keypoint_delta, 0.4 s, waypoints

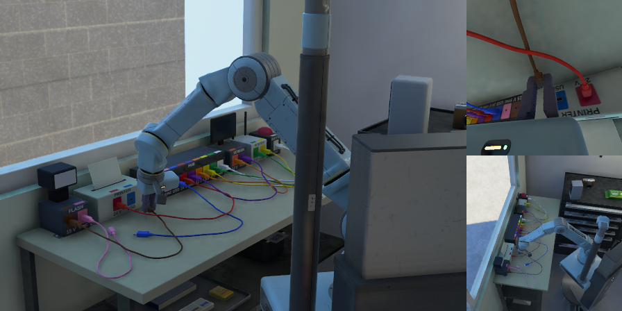R -218 623 1559, -15 97 21, -80 0 -60, 11. Base. Camera 651, 0 29 96, 100 -1 0

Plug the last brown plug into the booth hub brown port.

R530475545484500490505500499 B500500500
